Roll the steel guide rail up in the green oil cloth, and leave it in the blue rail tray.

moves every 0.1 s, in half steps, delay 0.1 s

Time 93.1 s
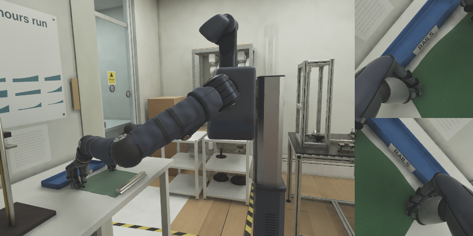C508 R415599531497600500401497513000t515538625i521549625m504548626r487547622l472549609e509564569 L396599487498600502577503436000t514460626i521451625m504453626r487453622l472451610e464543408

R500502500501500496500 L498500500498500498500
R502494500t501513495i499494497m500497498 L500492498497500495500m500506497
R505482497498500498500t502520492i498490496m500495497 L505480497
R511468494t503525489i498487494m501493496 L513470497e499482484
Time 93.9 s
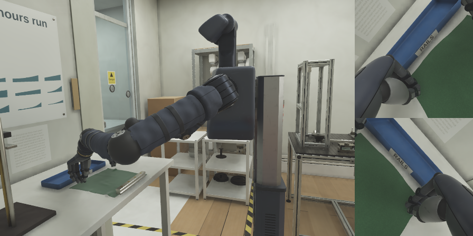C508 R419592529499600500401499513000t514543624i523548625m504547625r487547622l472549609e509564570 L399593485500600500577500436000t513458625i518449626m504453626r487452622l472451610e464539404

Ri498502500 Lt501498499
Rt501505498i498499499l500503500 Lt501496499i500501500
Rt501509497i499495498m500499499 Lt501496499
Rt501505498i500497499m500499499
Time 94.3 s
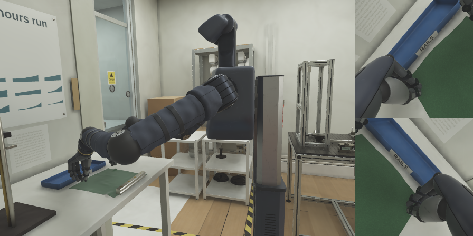C508 R419592529500600500401500513000t514542625i521552626m504550625r487551622l473552609e508564570 L400592485500600500577500436000t514459625i521450626m504450625r487449622l472447610e464539403

Rt501504499
Rt501502499i500498499m500501500r500502500l500502500 Lt501498499i499500500m500499500r500498500l500499500
Rt501493500i500507500m500510501r500509500l498509501 Lt501507500i500491501m499491500r500491501l499491501
Rt501482500i501517500m500515501r500517501l498516501 Lt501517500i500483500m500485501r500483501l499484500
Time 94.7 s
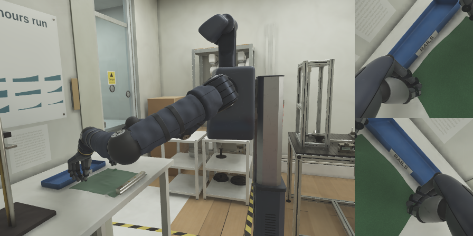C508 R419592529499600500401500513000t514542624i521552626m504550625r487551622l472553609e508564570 L400592485500600500577500436000t514459625i521448626m504449626r487449622l472447610e464539403

Rt501479500i500519500m501517500r500520500l500515500 Lt500520500i500481500m500484500r500480500l501485500
Ri499514500m500514500r500513499l501510499 Li500485499m500486500r500487499l501490499
Ri499507500m500509500r500506499l501508499 Lt500507499i500492498r500493499l501492499
Rl501506499
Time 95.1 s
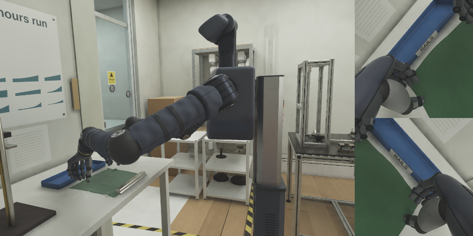C508 R419592529499600500401500513032t515523624i521571625m504569625r487572622l471570610e508564570 L400592485500600500577500436032t515477625i521429627m504431626r487428622l472430610e464539403

Rr500501500
hold
hold
R500500502 L498500502
R495502503 L493502503
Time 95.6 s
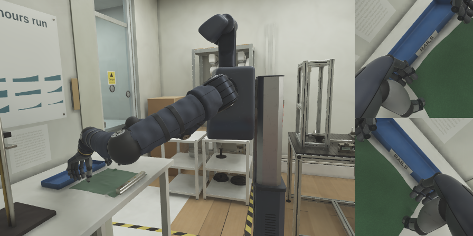C508 R419592529499600500401500513038t515520624i521573626m504573626r487574622l472576609e508564570 L400592485500600500577500436038t515480624i521427625m504427626r487426622l472425609e464539403

R489504504 L491504506
R483506505 L486506509502500502500
R482506507502500502500 L484506509
R482506507 L484508509
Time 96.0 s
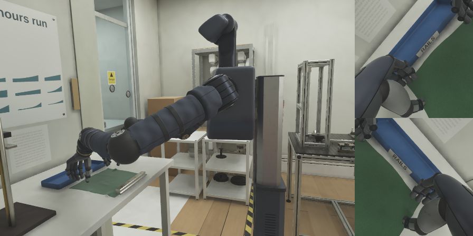C508 R417593530500600500401500513038t515520624i521573626m504573626r487574622l472576609e508563570 L398593486500600501577501436038t515480624i521427625m504427626r487426622l472425609e464539405

R485506505 L484506509500500502500
R487506503500500502500 L488504508
R491504502 L491504504502500502500
L496502501
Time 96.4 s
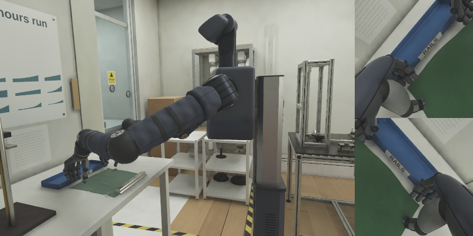C508 R413594531498600500401498513038t515520624i521573626m504573626r487574622l472576609e506562569 L394594488499600501577502436038t515480624i521427625m504427626r487426622l472425609e462540408

R500506500 L500508500
R500522500e504502503 L502520500
R500530500 L502530500
R500526502 L500526502
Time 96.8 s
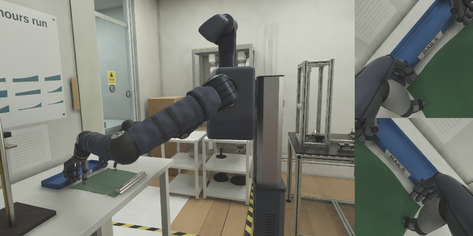C508 R413596531498600500401498513038t515520624i521573626m504573626r487574622l472576609e507562569 L394596488498600502577503436038t515480624i521427625m504427626r487426622l472425609e463541409

R500520500 L500518500
R500512498 L500512500
R502512500 L500512498
hold
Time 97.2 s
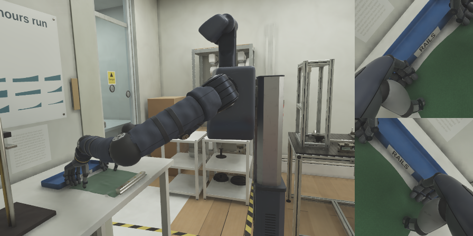C508 R413600531498600500401498513038t515521624i521573626m504573626r487574622l472576609e507563568 L394600488498600502577503436038t515479624i521427625m504427626r487426622l472425609e463542410

Rt501499501
Lt501501501
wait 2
R500508502t501504500i500494500m500495500r500495500l500494500 L500508498t500496500i500503500m500506499r500505500l500506500
R500504502 L500506498t500495500
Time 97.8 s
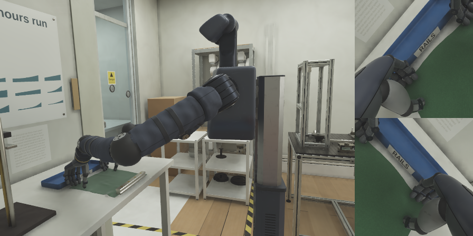C508 R413600531498600500401498513037t514522624i521573626m504573625r487574622l472576609e507563568 L394600488498600502577503436037t515479624i521427625m504427626r487426622l472425609e463542410

R502504500t501505500i500494500m500494500r500495500l500494500 L500504498i500504501m500506500r500505500l500505500
Rt500504500i500494500m500494500r500495500l500495500 L501504496t500495500i500503500m500505500r500505500l500505500
R504504501t500504500i500494500m500494500r500495500l500495500 L503504496t500495500i500504500m500505500r500505500l500505500
Rt500504500i500494500m500494500r500495500l500495500 Lt500495500i500505500m500505500r500505500l500505500
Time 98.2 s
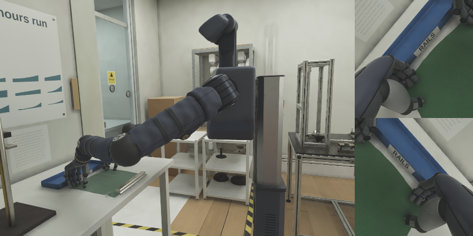C508 R413600531498600500401498513024t515526624i521564626m504565626r487566622l472568609e507563568 L394599488498600501577503436026t515475625i521431625m504435625r487433622l472433609e463542409

R502504500t500504500i500494500m500494500r500495500l500495500 L502504498t500495500m500505500r500505500l500505500
R502504500t500505500i500494500m500494500r500495500l500495500 Lt500494500i500505500m500505500r500505500l500505500
R504504501t500505500i500494500m500494500r500495500l500495500 L501504496t500494500i500505500m500505500r500505500l500505500
Rt500505500i500493500m500494500r500495500l500495500 L501504496t500493500i500505500m500505500r500505500l500505500
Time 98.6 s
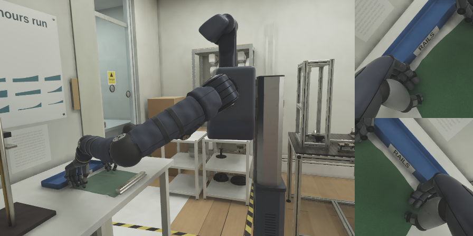C508 R414600531498600500401498513012t515531625i521557626m504557626r487560622l472561609e508564569 L395599487498600502577503436016t515470625i521437625m504442625r487440622l472439609e464542409

R502504502t500505500i500493500m500494500r500495500l501495500 L503504496t500493499i500505500m500505500r500505500l500505500
R502504500t500506500i500492498m500494499r500495500l501495500 Lt500493499i500505500m500505500r500505500l500505500
Rt500506499m500494499r500495500l500495500 Lt500493500i500505500m500505500r500505500l500505500
R500504502t500507499r500494500l500495500 Lt500495500i500506500m500505500r500505500l500505500
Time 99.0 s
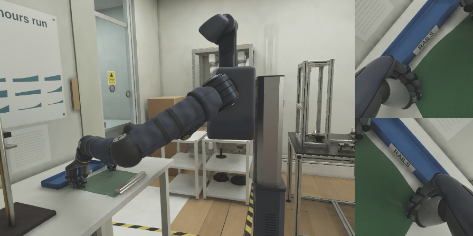C508 R415599530498600500401498513000t515536625i521549625m504550625r487554622l473555609e508564569 L395600487498600502577503436002t515463625i521443626m504448626r487446622l472446609e464542408

Rt500507499r500494500l500495500 Lt500494500i500506500m500505500r500506500l501505500
Rt500503499i500499500 Lt500492499i500506499
Rt501511497i499494498m501497499 Li500506498
Rt502519493i499490496m501495498 Lt501492497m500502498
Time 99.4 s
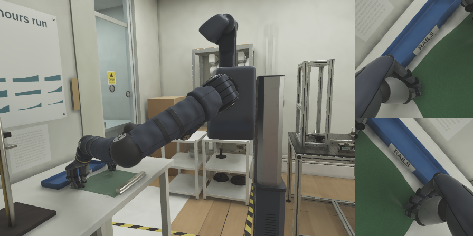C508 R415599531498600500401498513000t515537625i521549625m504547625r487547622l472549609e508564569 L395599487498600502577503436000t515460626i521449626m504453626r487453622l473451609e464542408

Rt503525490i498487494m501494497 Lt502485494i499508497m501504497
Lt503477490i498512495m501506496
Rm500494497 Lt503477490i498513495m501506497
Ri495491496
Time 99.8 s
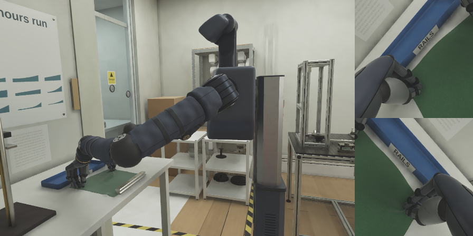C508 R415600531498600500401498513000t516542624i524543623m505547626r487547622l472549609e509564569 L395600487498600502577503436000t515456624i522450626m504453625r487453622l473452609e464542408

Rt502518492
hold
hold
R502498500500500498500 L500496500498500498500
R502490498499500496500 L502488498497500495500
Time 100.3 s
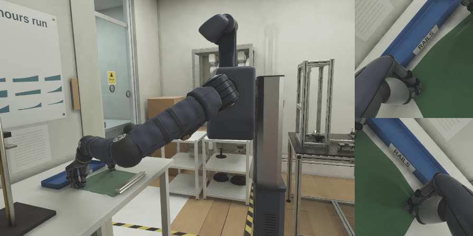C508 R415599531498600500401498513000t514545623i524544624m503547626r487547622l472549609e509564569 L395600487498600501577502436000t515456624i523451625m504454625r487453622l473452609e464542408

R504478499 L504478499
R507470497 L507472497
R506478499 L507480497
R502492498 Lt500501500i498499500m500496500r500496500l500496500
